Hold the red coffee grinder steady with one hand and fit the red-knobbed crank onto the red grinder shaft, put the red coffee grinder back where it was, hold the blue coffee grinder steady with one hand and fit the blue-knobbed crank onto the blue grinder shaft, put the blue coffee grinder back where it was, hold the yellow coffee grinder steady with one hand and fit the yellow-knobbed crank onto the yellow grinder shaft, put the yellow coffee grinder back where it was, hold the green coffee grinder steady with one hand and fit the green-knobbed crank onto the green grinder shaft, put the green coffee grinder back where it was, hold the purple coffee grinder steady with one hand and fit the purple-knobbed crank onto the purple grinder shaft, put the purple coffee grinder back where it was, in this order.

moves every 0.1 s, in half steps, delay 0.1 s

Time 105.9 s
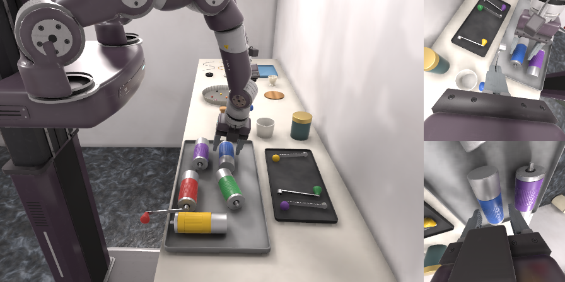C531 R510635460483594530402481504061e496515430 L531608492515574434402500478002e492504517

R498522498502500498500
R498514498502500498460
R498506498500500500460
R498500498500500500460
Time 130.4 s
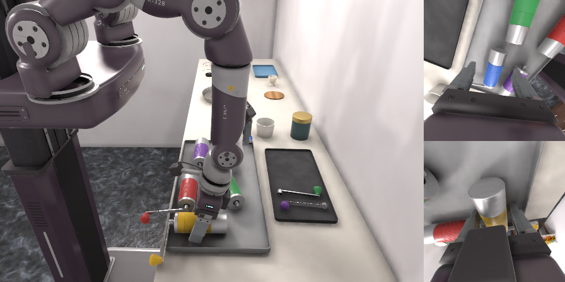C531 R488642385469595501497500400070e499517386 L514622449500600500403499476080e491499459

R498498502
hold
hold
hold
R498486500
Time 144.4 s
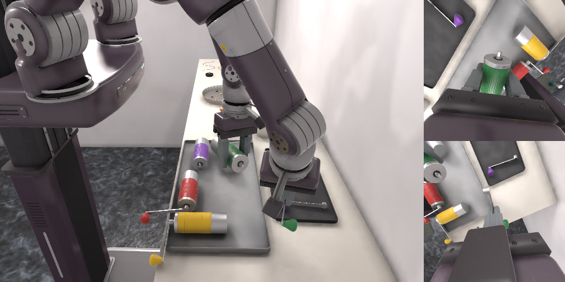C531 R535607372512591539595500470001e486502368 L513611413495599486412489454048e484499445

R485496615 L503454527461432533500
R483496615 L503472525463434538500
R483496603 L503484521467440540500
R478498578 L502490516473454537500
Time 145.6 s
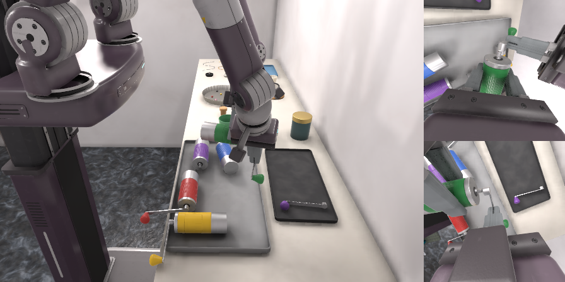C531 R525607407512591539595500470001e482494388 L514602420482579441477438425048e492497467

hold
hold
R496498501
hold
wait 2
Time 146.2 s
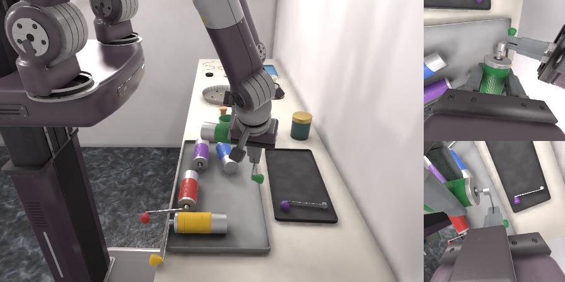C531 R525607407512591539596500470001e482494388 L514602420482579441477438425048e492497467

R499498504
R499498506
R498498504
R494498503
R489498505
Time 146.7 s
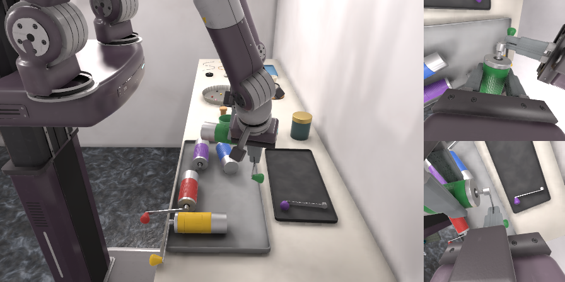C531 R525607408512591539596500470001e482494389 L514602420482579441477438425048e492497467

R485498504
R485498504
R487498504
R492498503
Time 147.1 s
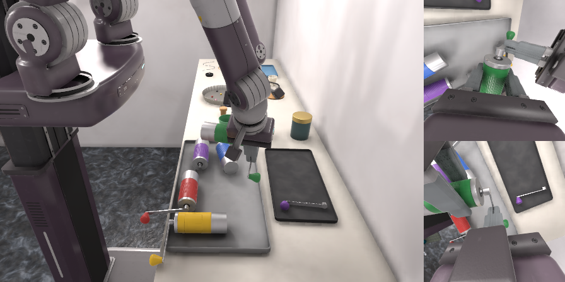C531 R523607408512591539595500470001e481494389 L514602420482579441477438425048e492497467

hold
R494498501
hold
hold
R498498502500500500500
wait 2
L500498502
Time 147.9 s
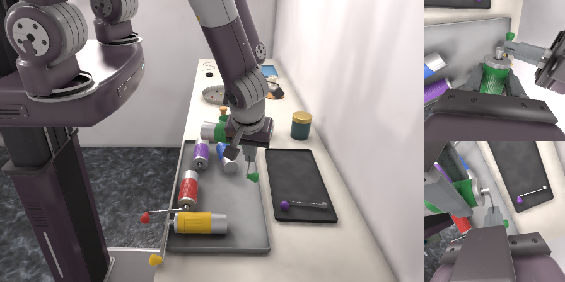C531 R522607409512591539595500469001e480493389 L514602420481579441477438425048e492497467

R498498502
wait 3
R496498499500500500519
hold
hold
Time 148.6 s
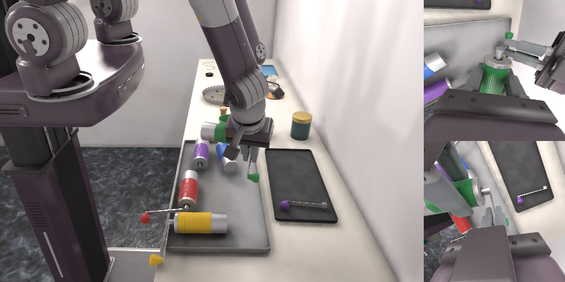C531 R522607409512591539595500470020e480493389 L514602420482579441477438425048e492497467

L498496502
R498496502
R494486497
R493476491500498500500
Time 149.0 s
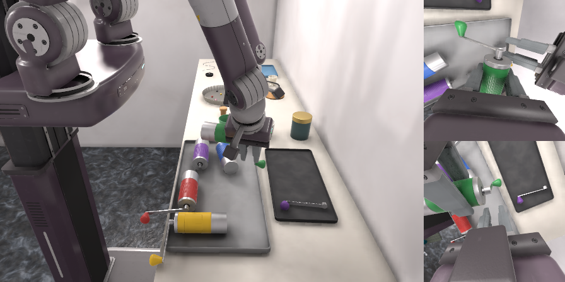C531 R522606408512591539595500470020e480493389 L514602421482579441477438425048e492497467

R494460485 L502498498501504496500
R501452478 L511498495505512489500
R511458473500504502500 L525500491513526477500
R520472466499510506500 L540502487518540468500
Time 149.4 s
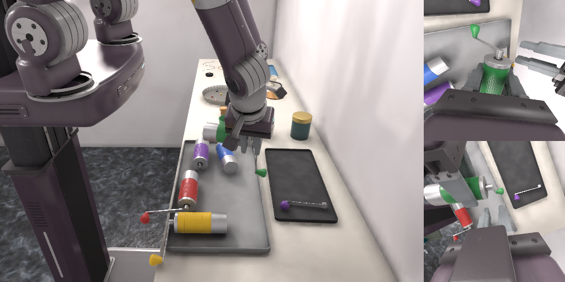C531 R522598404512591539595500470020e477488388 L516602420483582445469442425048e492497466

R516492452496524514500 L553502481525554461500
R506512438494538519538 L561500478529564459500
R491524426491550521500 L564500476531568462500
R478530419489556523500 L562500476533568466500
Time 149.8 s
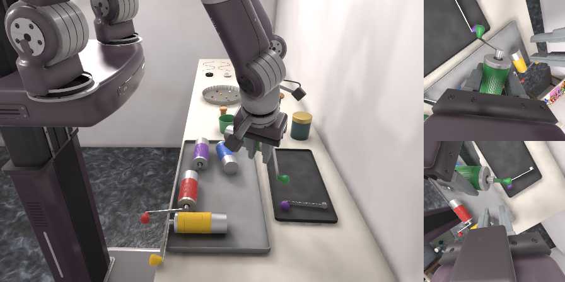C531 R525598393510594534586509450038e480486383 L528603415488594468426470440048e492498457

R474532416487560523500 L555500479532564474500
R474532416485562522500 L546506484527554479500
R474532416485564520500 L536522488522542487500
R474532416486564518500 L527536493517532492500
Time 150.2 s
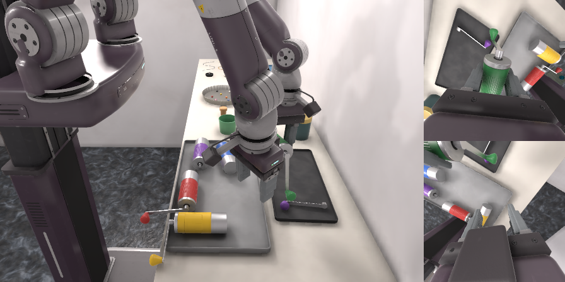C531 R520605374507597522553515417058e482488376 L540605411497600493403495475048e493507447

R474532416484562516500 L514544498511520495500
R474532418482562514500 L504544501504510497500
R476530422483560510500 L494536501
R477526430485554508500 L488522500
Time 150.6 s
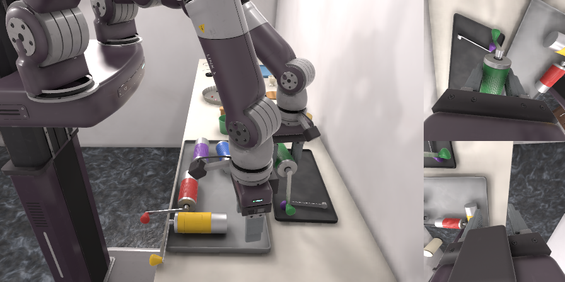C531 R515612356503600509509509401058e483492367 L543615410499600501401499488048e495520444

R481518447487542506500 L474512501
R486512464490528503500 L460506499
R492506481494516501500 L446508497
L436512496
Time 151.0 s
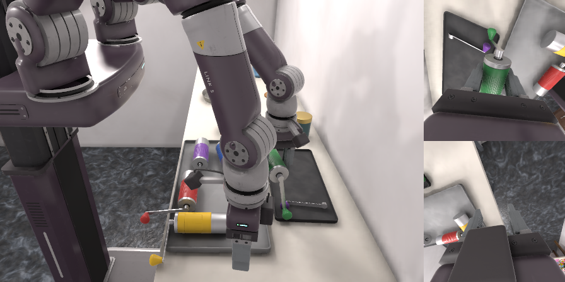C531 R512616346500600501481502402058e484496362 L537618409500600500401500488048e493519442

L434516496
R498498502498500500500 L436520496
L438528496
L444536497
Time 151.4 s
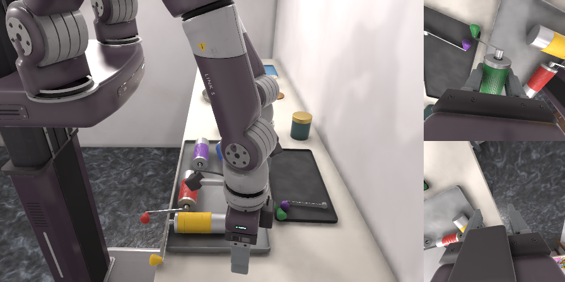C531 R512616345500600501479500402058e484497362 L524623407500600501401500488048e488515439

L452544498
L462548499
L474548501
L484542500
